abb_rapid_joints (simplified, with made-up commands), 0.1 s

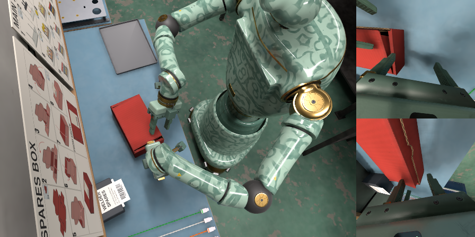R joints 75 7 -70 96 81 -97 4, 510 100 85, 28 41 -87, -91 -18 -38, 58. L joints 80 42 -67 89 116 -106 78, 564 206 64, 2 -23 -97, -2 97 -23, 101. Torso joints 244. Base. Camera 649 414 993, -22 -34 -92, -94 31 11
T_ROB_R: MoveAbsJ [75.4,7.2,-69.8,96.2,81.4,-96.6,3.7], v10, fine, tool0;
T_ROB_R: g_MoveTo 57.9;
T_ROB_L: MoveAbsJ [80.2,41.7,-67.4,88.9,116.1,-105.8,78.0], v10, fine, tool0;
T_ROB_L: g_MoveTo 100.9;
Set_torso [243.6];
Set_base [0.0,0.0,0.0];

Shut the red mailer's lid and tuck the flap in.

T_ROB_R: MoveAbsJ [74.2,7.5,-70.2,95.9,80.5,-95.5,2.3], v100, fine, tool0;
T_ROB_R: g_MoveTo 57.6;
T_ROB_L: MoveAbsJ [81.9,41.0,-69.3,88.8,117.3,-108.6,79.9], v80, fine, tool0;
T_ROB_L: g_MoveTo 100.5;
